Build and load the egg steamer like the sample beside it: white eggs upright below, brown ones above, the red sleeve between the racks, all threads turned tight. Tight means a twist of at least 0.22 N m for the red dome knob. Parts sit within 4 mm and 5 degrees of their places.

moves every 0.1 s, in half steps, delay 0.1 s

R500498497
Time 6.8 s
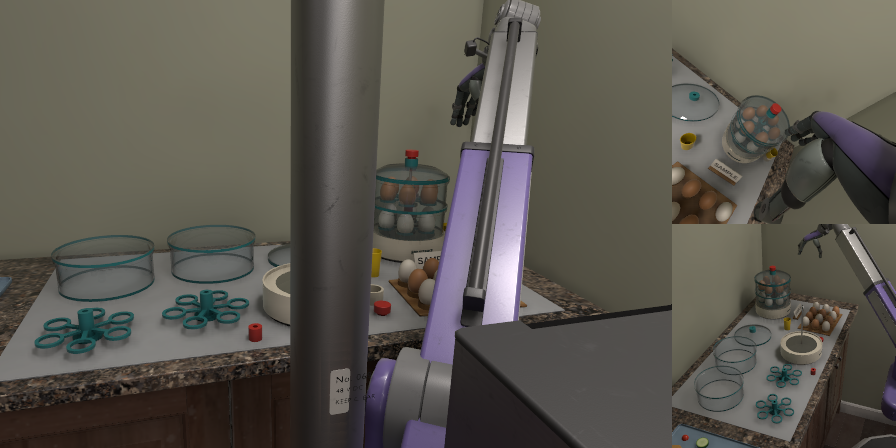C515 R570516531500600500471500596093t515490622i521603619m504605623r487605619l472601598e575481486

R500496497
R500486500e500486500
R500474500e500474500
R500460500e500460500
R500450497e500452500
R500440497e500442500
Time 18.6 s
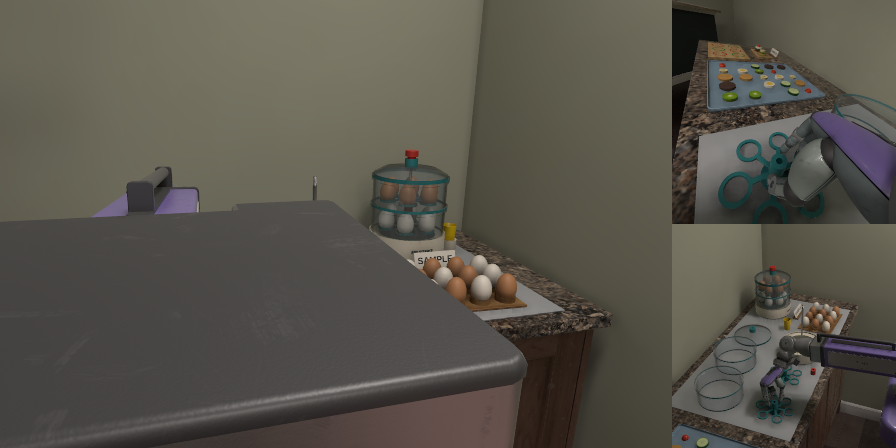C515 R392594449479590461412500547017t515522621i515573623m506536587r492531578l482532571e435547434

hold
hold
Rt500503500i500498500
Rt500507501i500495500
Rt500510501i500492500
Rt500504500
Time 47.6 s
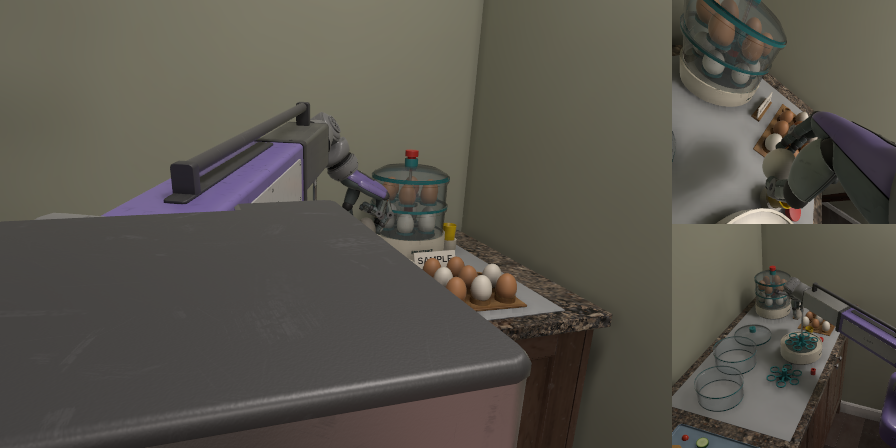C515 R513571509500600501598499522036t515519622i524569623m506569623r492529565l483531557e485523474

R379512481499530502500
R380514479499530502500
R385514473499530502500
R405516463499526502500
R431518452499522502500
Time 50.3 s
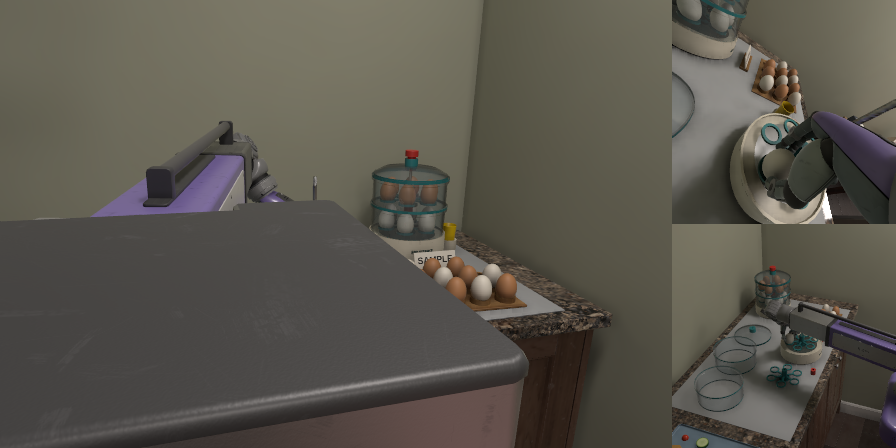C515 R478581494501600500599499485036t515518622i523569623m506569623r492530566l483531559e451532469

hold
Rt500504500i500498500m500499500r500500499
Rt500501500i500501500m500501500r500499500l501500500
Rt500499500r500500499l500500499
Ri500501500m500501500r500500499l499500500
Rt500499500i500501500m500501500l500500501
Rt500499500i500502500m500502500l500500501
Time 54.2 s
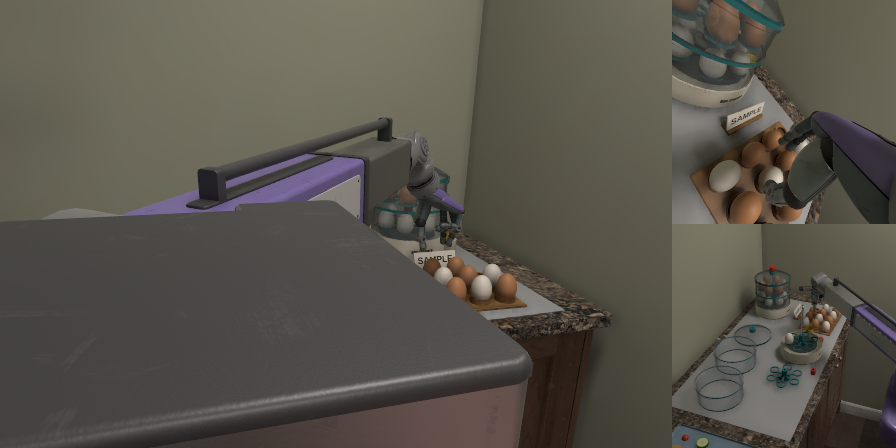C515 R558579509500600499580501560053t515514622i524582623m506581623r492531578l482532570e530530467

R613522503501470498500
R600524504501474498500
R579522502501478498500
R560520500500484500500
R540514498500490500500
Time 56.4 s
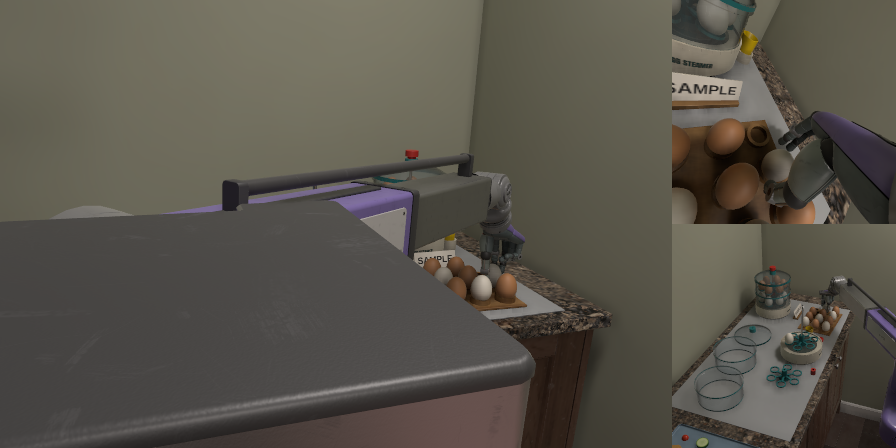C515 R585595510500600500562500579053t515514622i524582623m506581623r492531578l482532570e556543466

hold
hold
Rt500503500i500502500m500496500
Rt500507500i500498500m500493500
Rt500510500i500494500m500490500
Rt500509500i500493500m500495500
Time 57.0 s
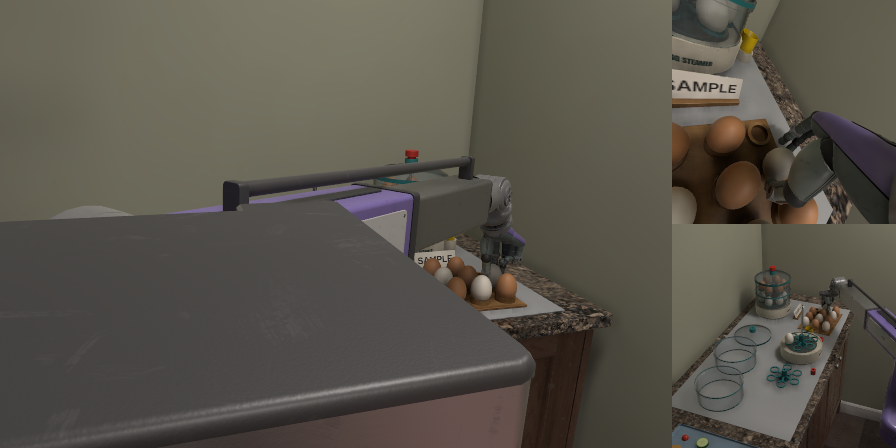C515 R586596510500600500562500579044t515519622i524580624m506575623r492531578l482532570e556544466

Rt500495500i500494500m500495500
Ri500496500m500496500
Ri500494500
Rt500502499i500494499m500499499
Rt501508499i500493499m500497499r500500497l501499498
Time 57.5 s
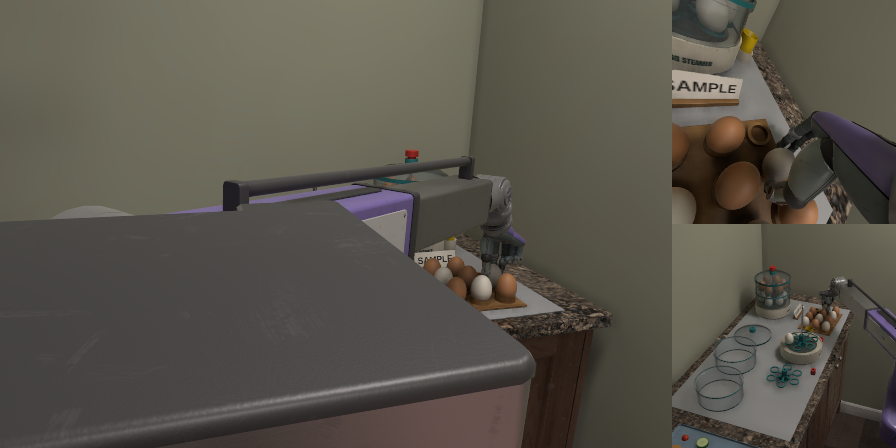C515 R586596510500600500562500579042t515514622i524572624m506570623r492531578l482532570e556544466

Rt501511498i499493498m500496498r500499496l501499496
Rt500507499i499495499r500499496l502499496
Rt500507499i499494499m500495499r500499496l502499496
Rr500499496l501499496
Rr500499496l501499496
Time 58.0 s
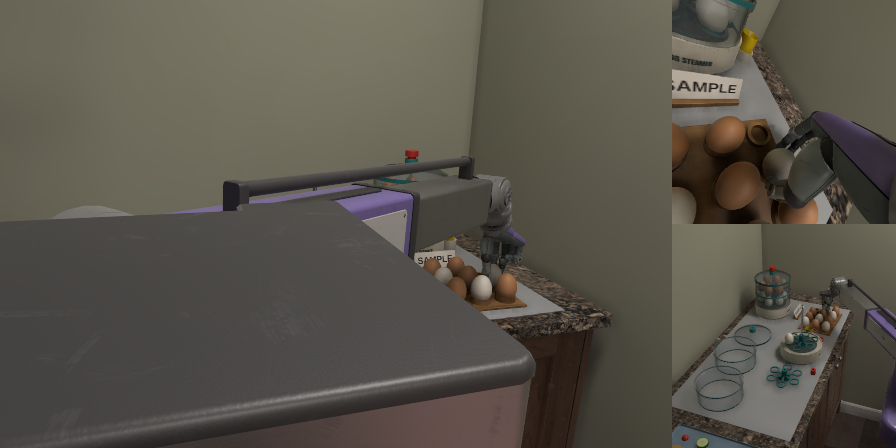C515 R586596510500600500562500579036t515518622i524569623m506569622r492530574l483531565e556544466

R498492499t501508499r500499496l501500497
R497482498t501509499r500499496l501500497
R494464495500502500500t501508499m500496499r500499496
R488448489500504500500t500506499i500496500m500498499r500500496
R473434479500508500500l500501500
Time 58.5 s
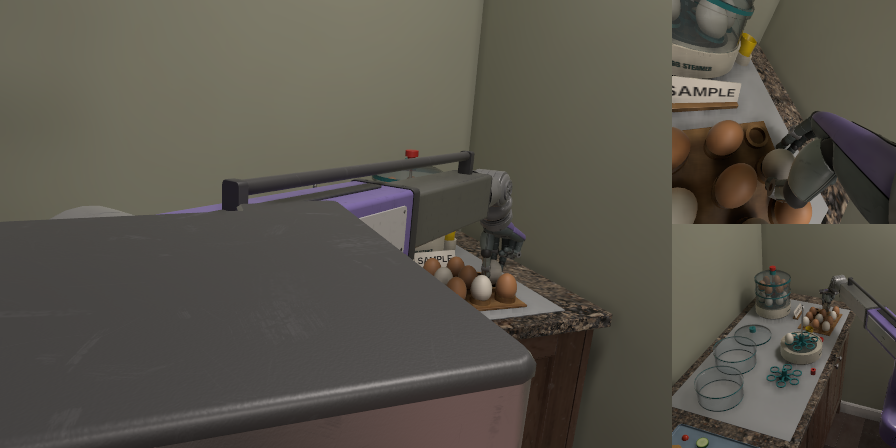C515 R585592510500600500562500578036t515518622i524569623m506569623r492529569l484530560e556542465

R450428467500514500500t500507498i500495499m500497499
R426430459500518500500t501508498m500496499r500500497
R407444457499520502500t501510498i499495499l500500499
R397456457499520502500r500500497
R392466460498520499500r500500497
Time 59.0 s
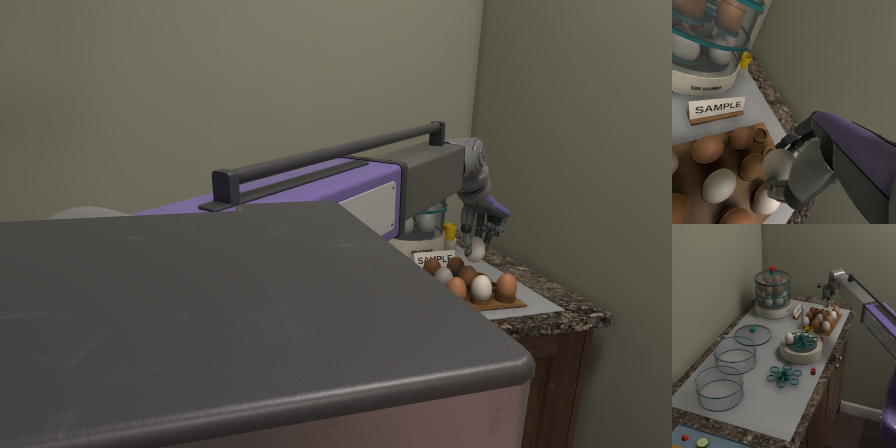C515 R567576501500600500573500568036t515518622i524569623m506569623r492529566l483531558e537527458

R391470462498520499500t501509499i499494499r500500497l501500499
R389474463499520502500
R388476462499522502500
R387476464499522502500
R387476464500520500500
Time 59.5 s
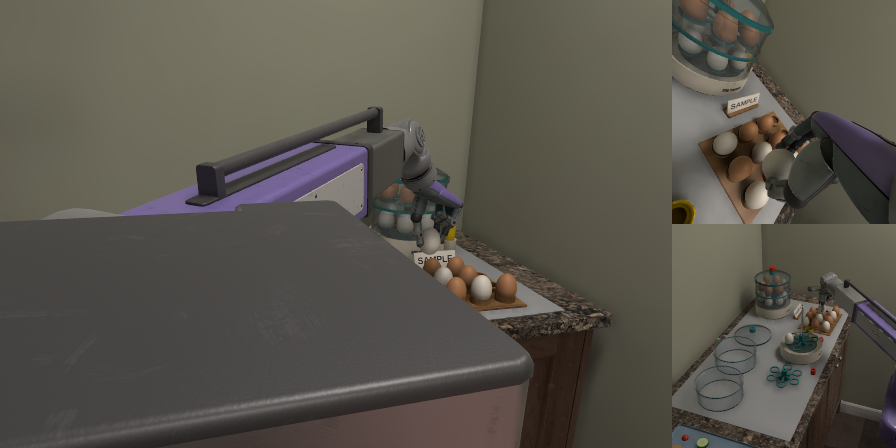C515 R544571493500600500583500556036t515518622i524569623m506569623r493529564l483531557e515523452

R388476465500520500500
R388480462499520502500
R388488459499520502500
R394504457499520502500
R402522453499518502500
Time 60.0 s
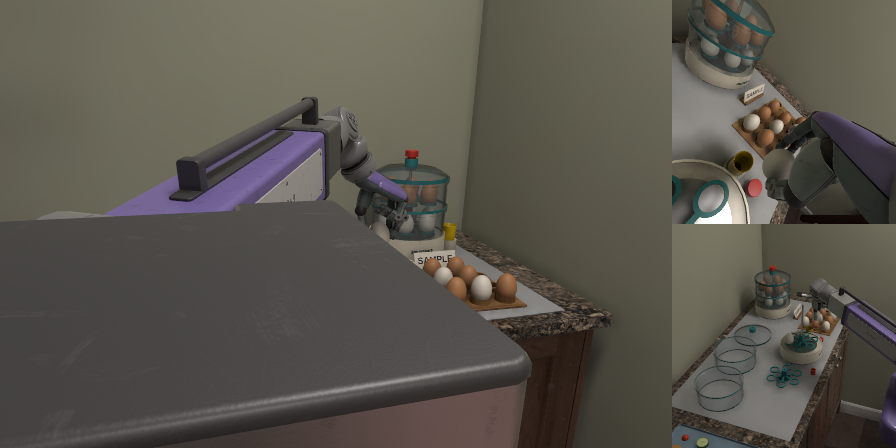C515 R518566484500600501591500541036t515518622i524569623m506569623r493529564l483531557e490520445

R418536455499516502500
R436544461499514502500
R455542470499510502500
R467536477499508502500
R479524484
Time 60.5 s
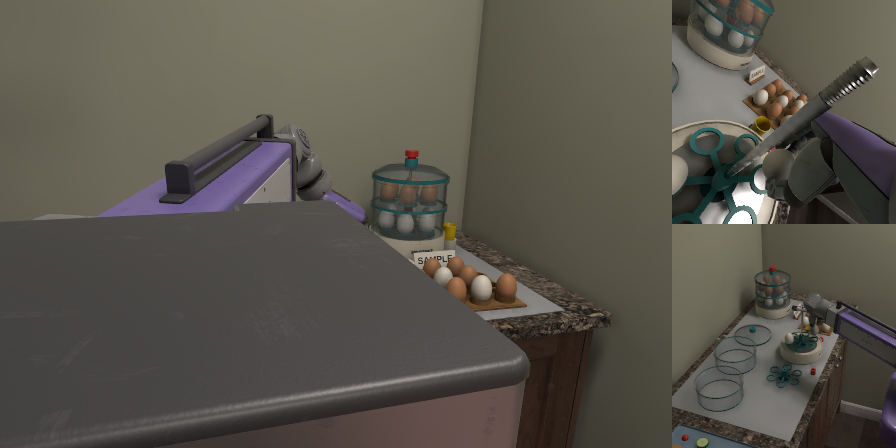C515 R501575475500600500595500530036t515518622i524569623m506569623r493529564l483531557e473526438

hold
R498502496
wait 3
Rt502509498
hold
R503500500
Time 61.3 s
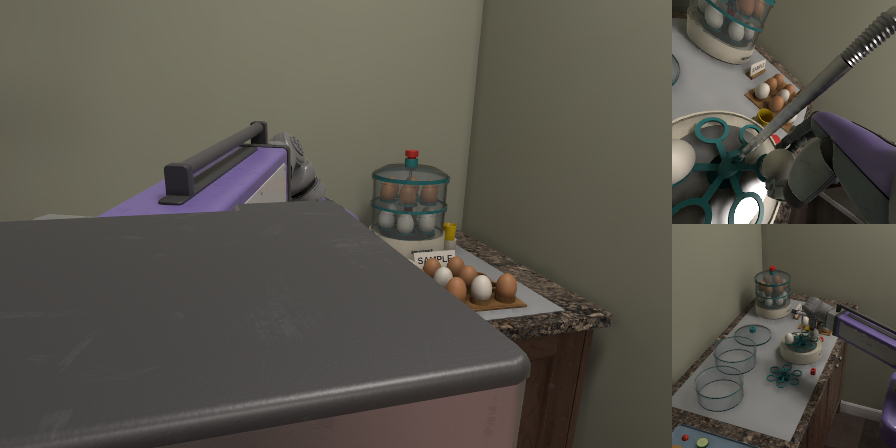C515 R499577473499600500596500529036t515518622i524569623m506569623r493529564l483531557e471529437

hold
hold
hold
R503506500
R503514500
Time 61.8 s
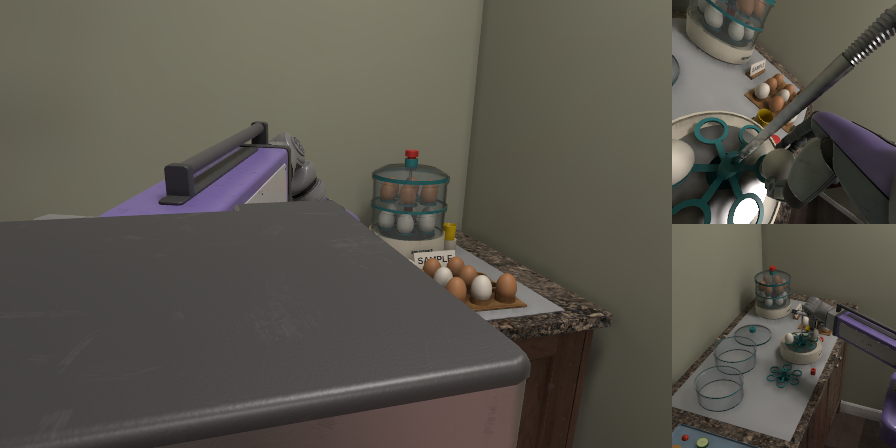C515 R500578474499600500596500529036t516518622i524569623m506569623r493529564l483531557e472529437

R504518501
R502514501501500498500
R502506501
hold
hold
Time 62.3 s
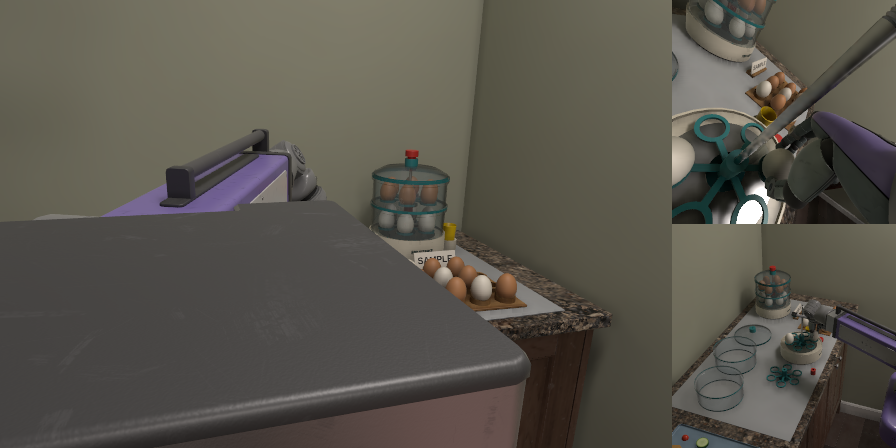C515 R500581474500600500596500529036t516518622i524569623m506569623r493529564l483531557e472532437

hold
Rt500505500i500497500m500498500
Rt500501500i499500500m500501500r500501500
Rt500499500i500501500r500500499
Rr500499500
Rt500499500i500501500m500501500r500499500
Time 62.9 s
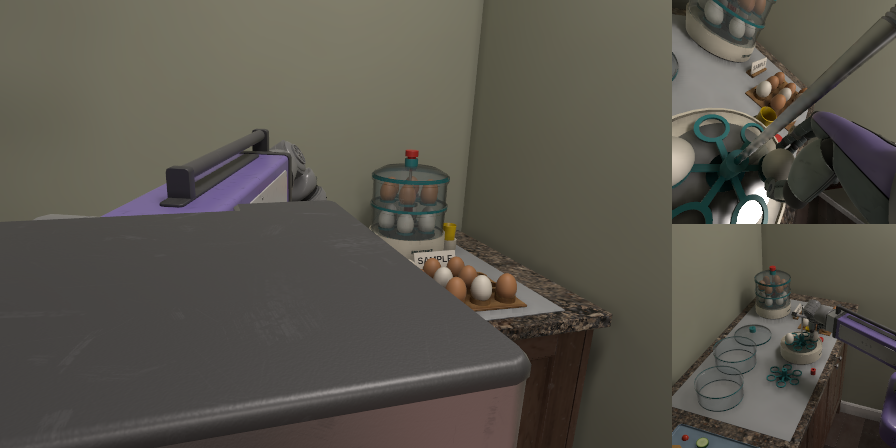C515 R500581474500600500596500529039t516517622i524570623m506570623r493529564l483531557e472532437

Rt500499500i500501500
Rt500495500i500505500m500505500r500501500l500500501
Rt500494500i500511500m500511500r499500503l500499505
Rt500496500r499502507l499500508
Rt500499500r499501506l499500506
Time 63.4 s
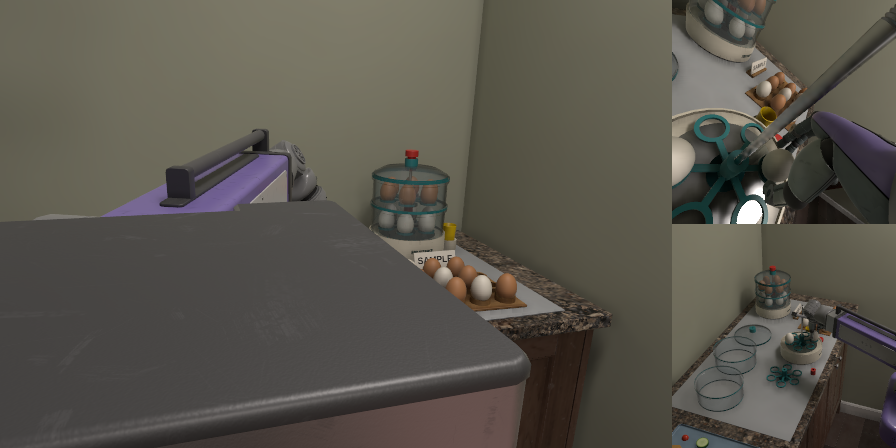C515 R500581474500600500596500529052t516511622i524578623m506578623r492528567l483530559e472532437

Rt500502500r499501504l500502508
Rr500501503
R501488498r500501503l500502505
R501468498r500501503l500501502
R503448500r499501503l500501502
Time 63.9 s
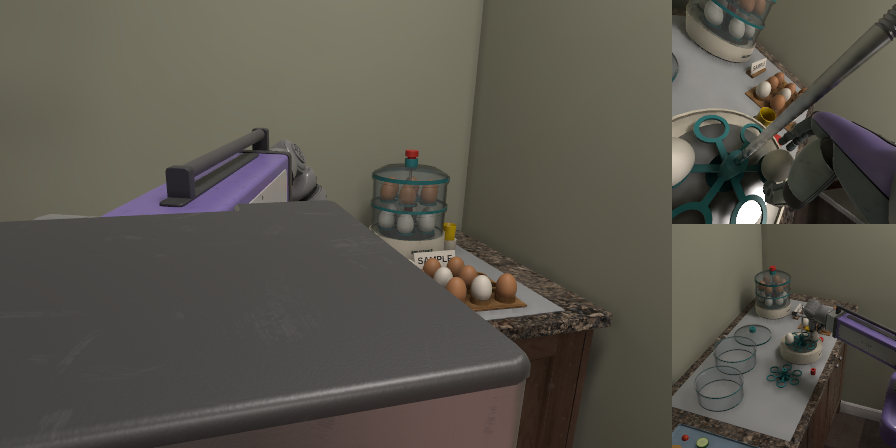C515 R500580474500600500596500529054t516513622i524582623m506581623r492531576l482532568e472531437

R503436502500498500500
R513440513500492500500r500500501l500500502
R529450527500482500500
R549466548500472500500
R561480565500464500500
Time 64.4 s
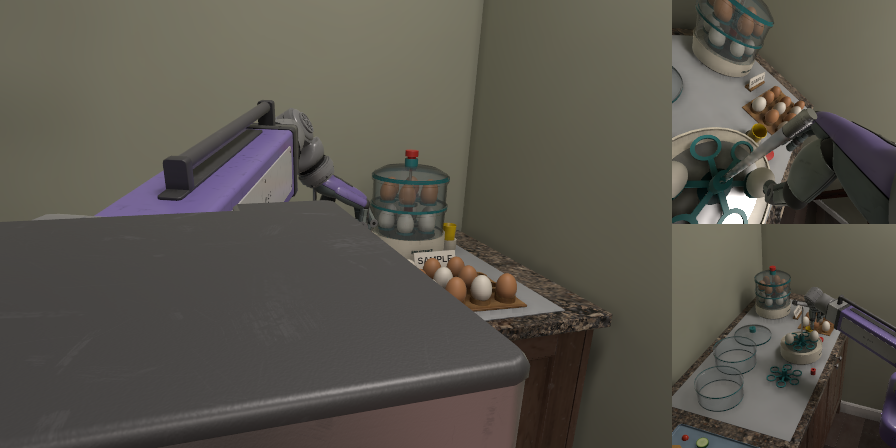C515 R504567477500600500593500536054t516513622i524582623m506581623r491531578l482532570e474521438

R569496575500460500500
R571512579500458500500
R572528577501456498500
R568540572501456498500
R567548567501456498500
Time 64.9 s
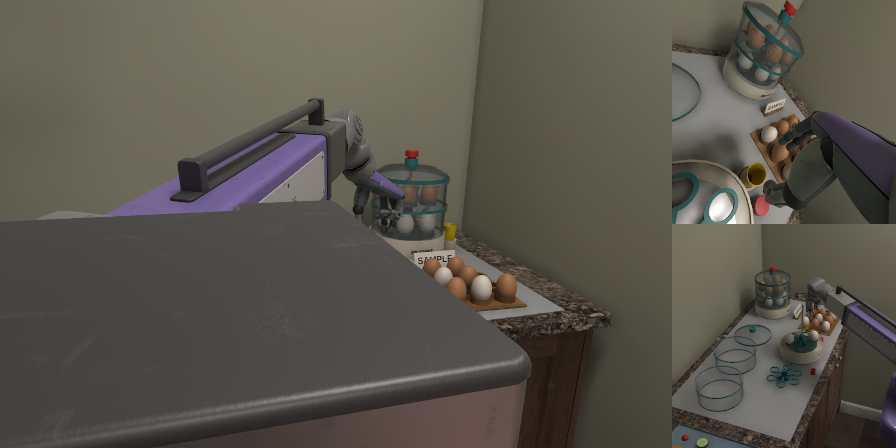C515 R521570497500600499573501568054t516513622i524582623m506581623r492531578l482532570e496522452

R567552564503458500500
R565556560503458500500
R560556553502460501500
R552550544502466501500
R541540536503474500500
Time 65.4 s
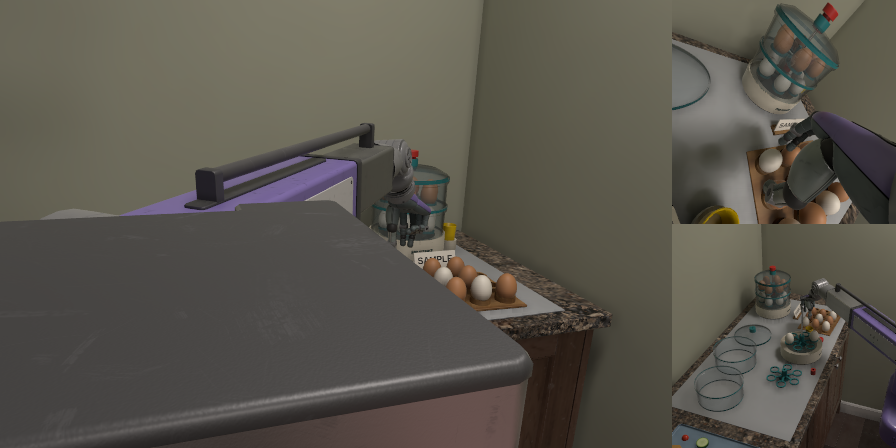C515 R535581510500600499549501587054t516513622i524582623m506581623r492531578l482532570e513530460

R527526523501482498500
R513512510
hold
hold
hold
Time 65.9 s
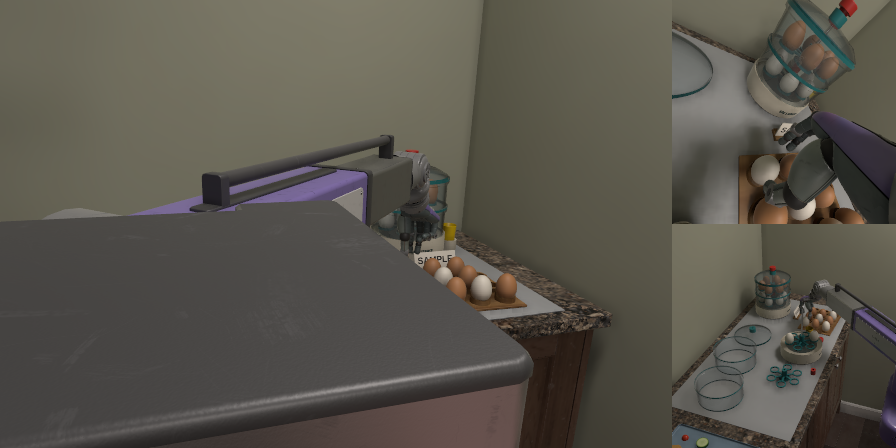C515 R540586514501600499540500592054t516513622i524582623m506581623r492531578l482532570e521536464

hold
hold
R498498499
hold
R497498498
hold
R498498499
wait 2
R501520498
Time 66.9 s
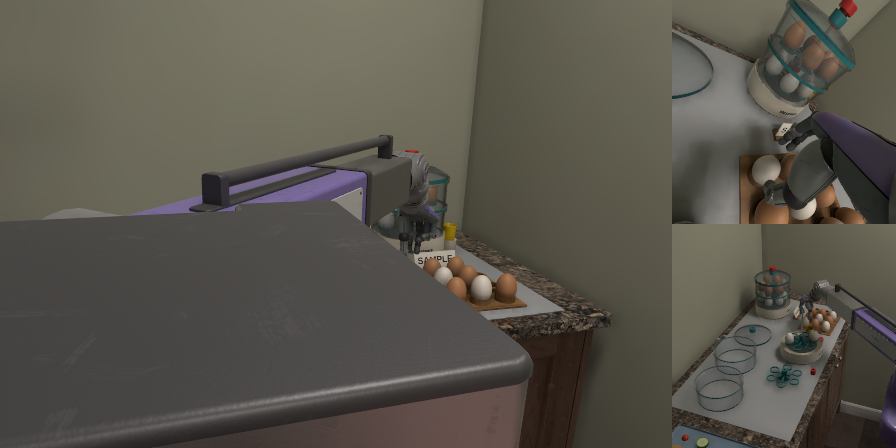C515 R540586514501600500540500592054t516513622i524582623m506581623r492531578l482532570e521536464

R501542498502500501500
R501552498
R500544500
R498526499500498500500
hold
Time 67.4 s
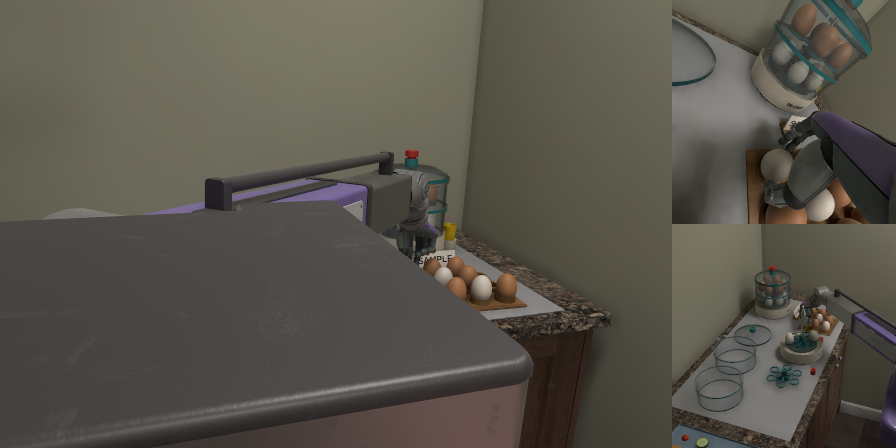C515 R540595514500600500540500592054t516513622i524582623m506581623r492531578l482532570e521543464

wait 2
Rt499503500i500499500m500496500
Rt499507500i500496500m500493500
Rt500510500i500492500m500490500
Rt500509500i500491500
Rt500495500i500493500m500495500
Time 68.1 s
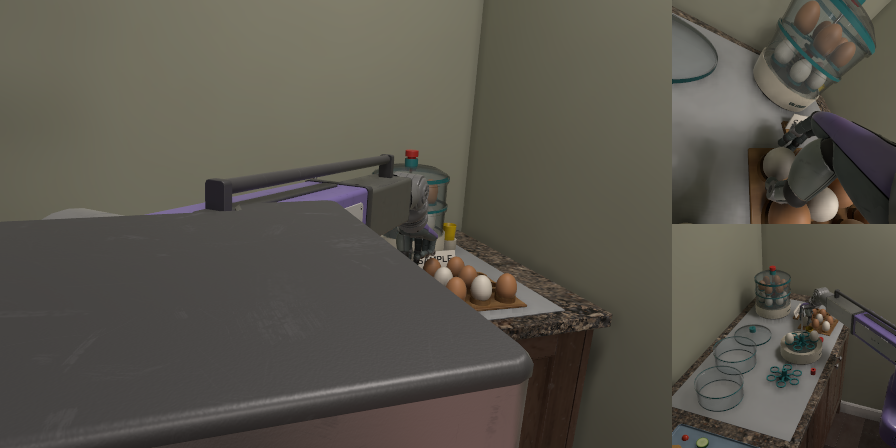C515 R540596514500600500539500592043t515519622i524578623m506575623r492531578l482532570e521544464

Rt500495500i500496500m500499500
Rt500501499i500497499m500498499r500500498l501500499
Rt501508498i499495499m500495498r500499496l501499496
Rr500499496l502499496
Rt501508499i500494500m500494499r500499496l502499496
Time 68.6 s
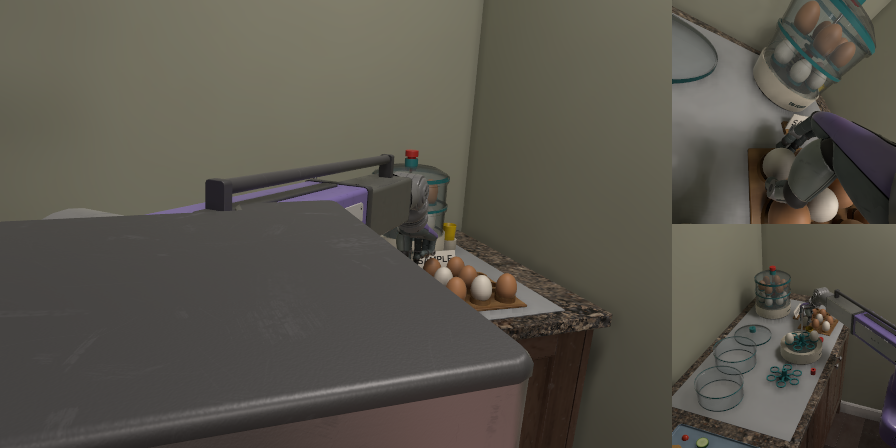C515 R540596514500600500539500592037t515518622i524570623m506571623r492531577l482532569e521544464

Rt500507499r500499496l502500496
Ri500494499r500499496l501499496
R500492497r500499496l501499496
R500480497i499495499r500499496l501499496
R492466494500496500500t500508499r500499496
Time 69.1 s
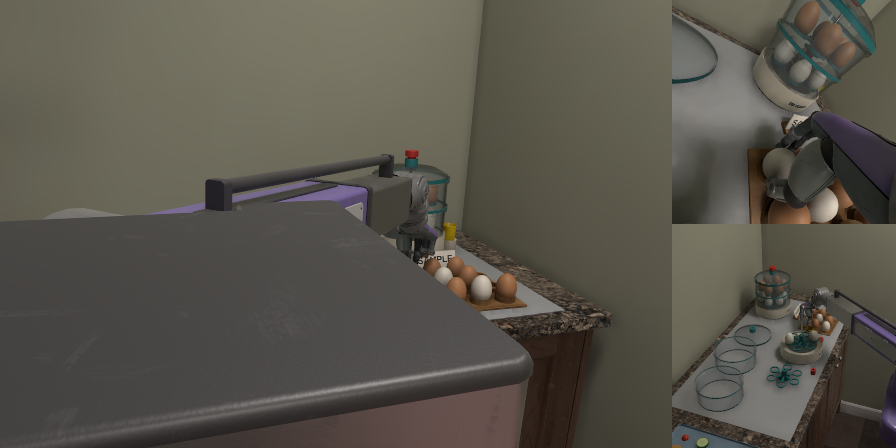C515 R540596514500600500539500592036t515519622i524569623m506570623r492529571l484530562e521544464

R480454487500488500500r500499496
R461446478500476500500r500499496l500501499
R446444469500466500500
R429444464500460500500
R421450462502458501500t501509498i499496499r500500497l500501499
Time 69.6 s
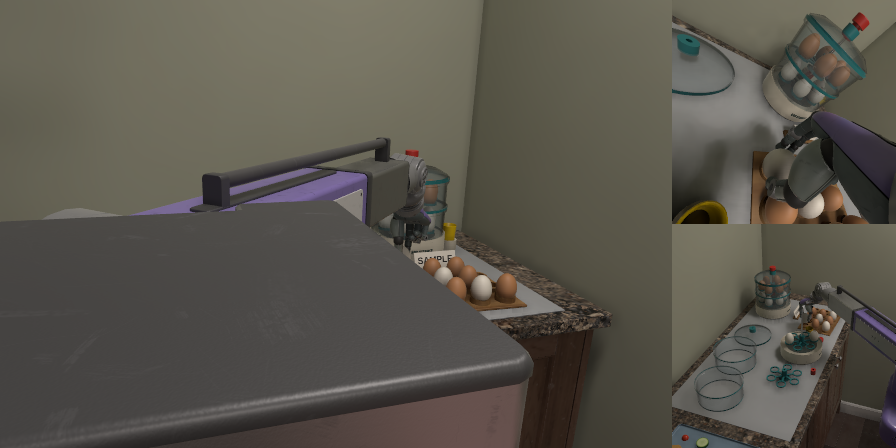C515 R533586510500600500527500596036t515518622i524568623m506569623r492528567l484530558e519535460

R414458464500458503500
R408466465499458502500
R403476469499458502500
R399486471500456500500
R401498478499460502500
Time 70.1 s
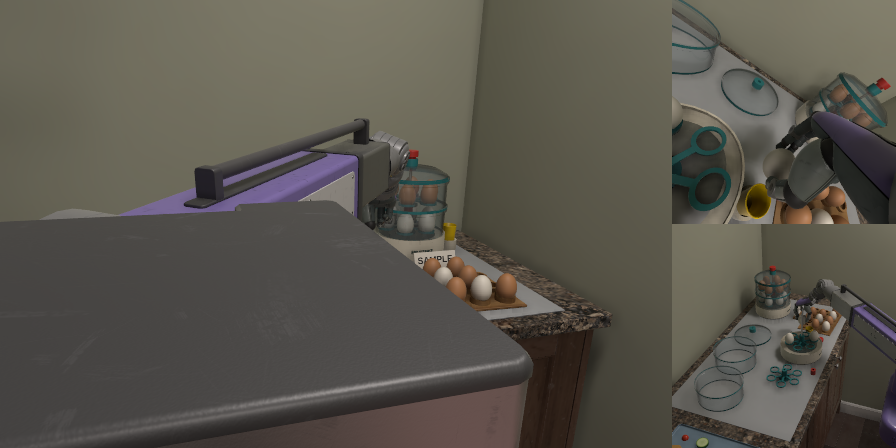C515 R513576502500600500493500600036t515518622i523569623m506569623r492528565l483531556e509528452

R411506485499464502500r500501498
R426510489499472502500
R443510492500478503500
R462506496500486503500
R481502498
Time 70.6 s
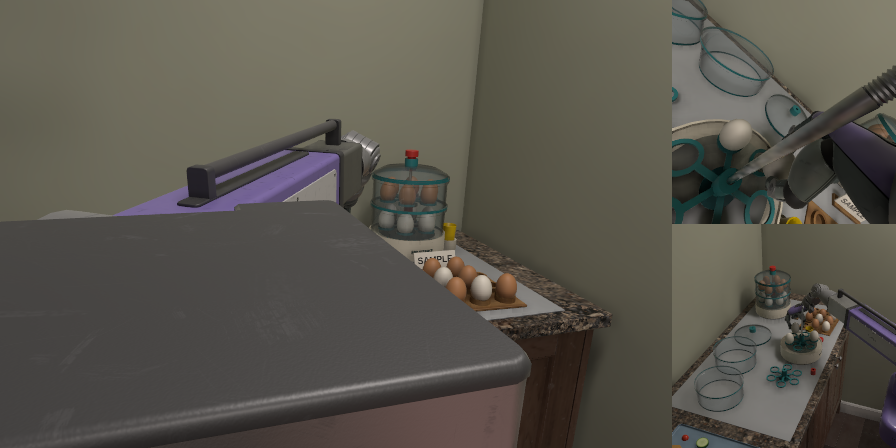C515 R493577499500600500466500594036t515518622i523569623m506569623r492529564l483531556e498529450

R496500499500498500500
hold
hold
hold
R500506500
R500514500
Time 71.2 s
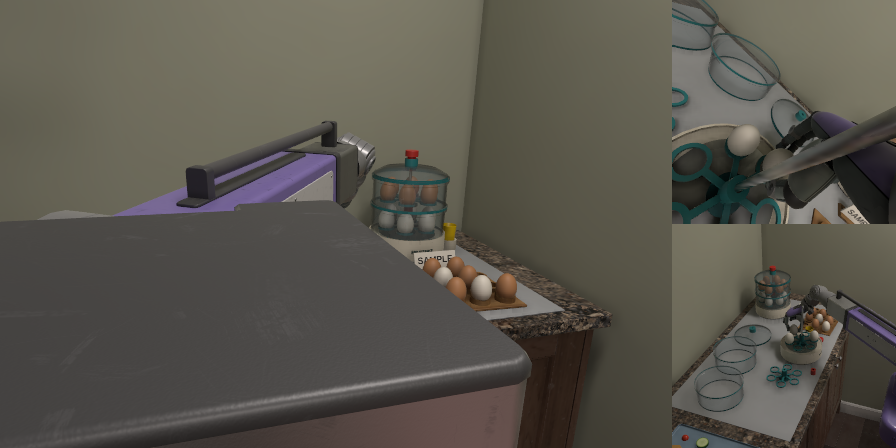C515 R491578499500600500463500593036t515518622i523569623m506569623r492529564l483531556e497529450

R499518502502500501500
R498514499
R498508499
hold
hold
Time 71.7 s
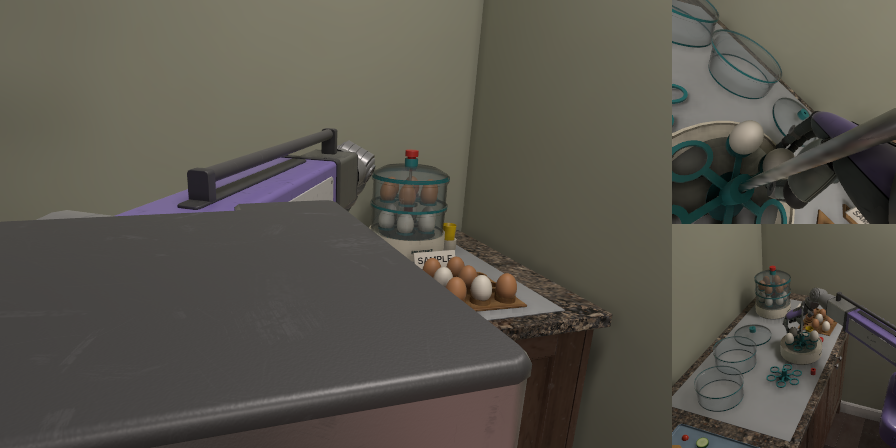C515 R491581499499600501463499593036t515519622i523569623m506570623r492529564l483531556e497532450

hold
Rt500504500i500498500m500498500
R501500498t501500500i500499500m500499500r500500501
Rt500499500i500501500m500501500r500500501
Rr500500499
Rt500499500i500501500m500501500r500500499
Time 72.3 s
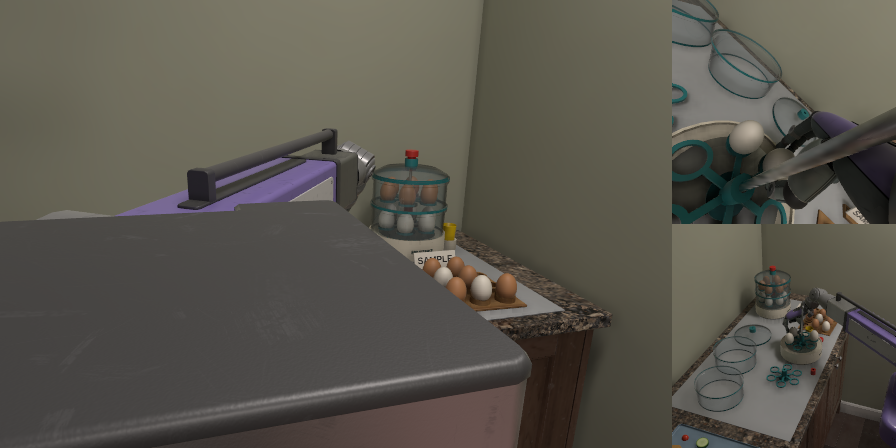C515 R491582499499600501463499593038t515517622i524570623m506571623r493529565l483531557e497532450

Rt500499500i500501500m500501500
Rt500495500i500506500m500505500r499500500
Rt500494500i500510500m500510500r499500503l499501504
Rr499502509l499500505
Rt500499500i500505500l500500510
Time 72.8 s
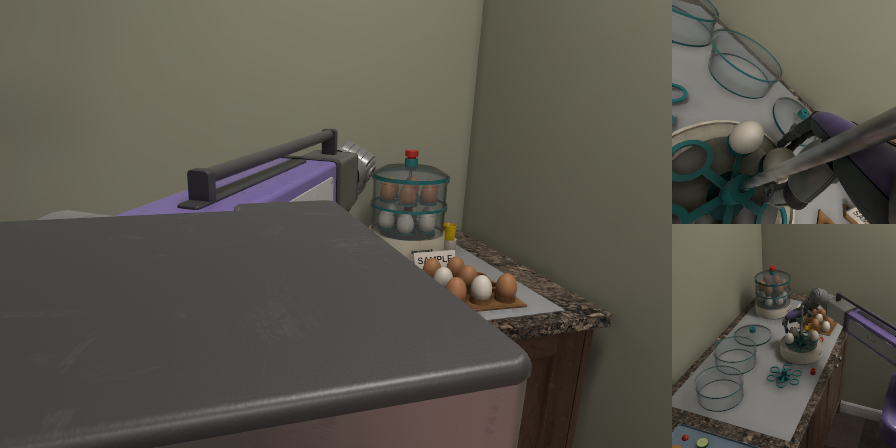C515 R491582499499600501463499593051t515512622i524578623m506579623r492529567l482532558e497532450

R500488500t500501500i500502500r500502508l500501507
R500468500t500502500r500501505l500501508
R500450497
R500444497r500500502
R511452498500504500500r500500501
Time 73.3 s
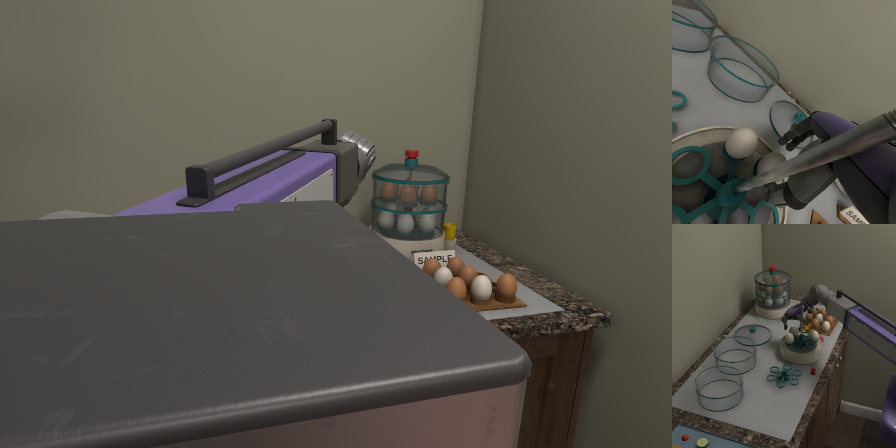C515 R491575499499600501463499593053t515513622i524581623m506582623r492531577l482532569e497528450

R528470499500510500500
R551486499500518500500l500500501
R568498497500524500500
R584508499500530500500
R598516500500536500500
